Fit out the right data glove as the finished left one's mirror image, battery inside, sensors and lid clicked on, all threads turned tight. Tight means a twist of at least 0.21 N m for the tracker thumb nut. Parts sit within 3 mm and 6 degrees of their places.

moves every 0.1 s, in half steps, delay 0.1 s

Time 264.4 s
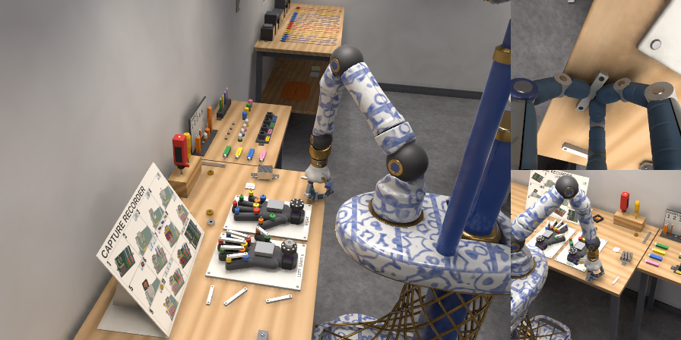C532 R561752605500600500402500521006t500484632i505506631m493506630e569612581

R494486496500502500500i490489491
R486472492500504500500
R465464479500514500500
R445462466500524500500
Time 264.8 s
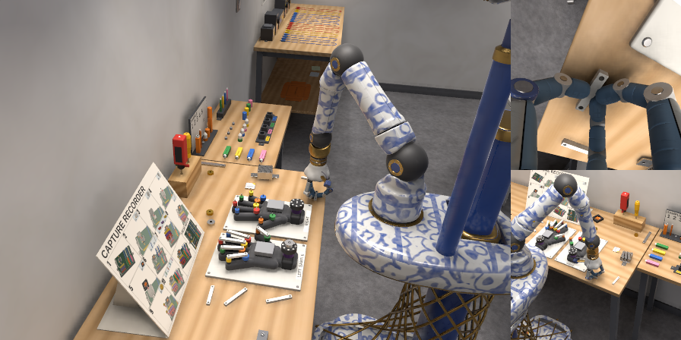C532 R560749604500600500402500522005t500484633i505506631m493506631e569610578

R427458454500532500500i488490488m511491489
R421456450500534500500
R417456448498534500500
R417454448498534502500
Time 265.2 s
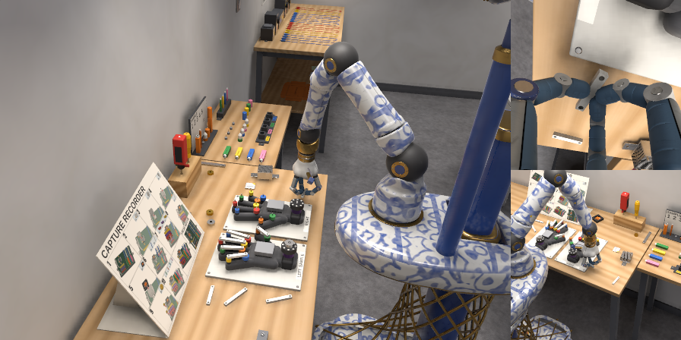C532 R546740595500600500409500541005t500484633i505506631m493506631e561605563

R421456448500534502500
R425460450500536500500
R435470450500536500500
R447480449500536500500
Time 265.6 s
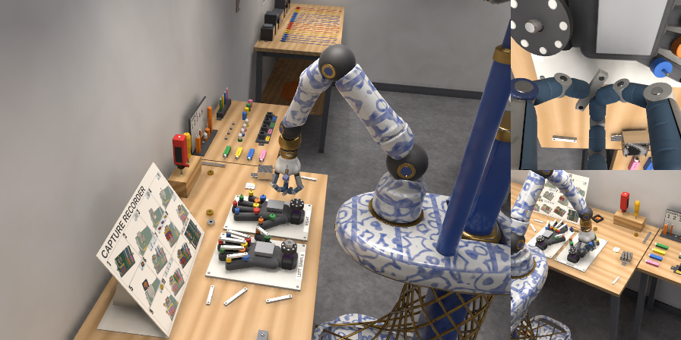C532 R530731584500600499422500563005t500484633i505506631m493506631e556602546

R452488439500532500500
R452494427500528500500
R458506417498526500500
R468514417498524502500
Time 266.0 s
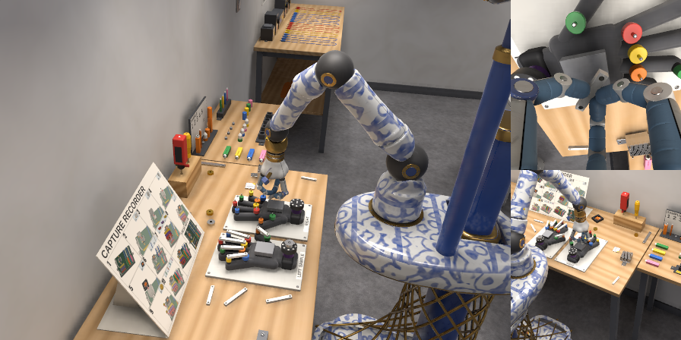C532 R519728571500600499439501579005t500484633i505506631m493506631e553602534

R480516431500520502500
R491514450500514500500
R497508474500508500500
R500504490
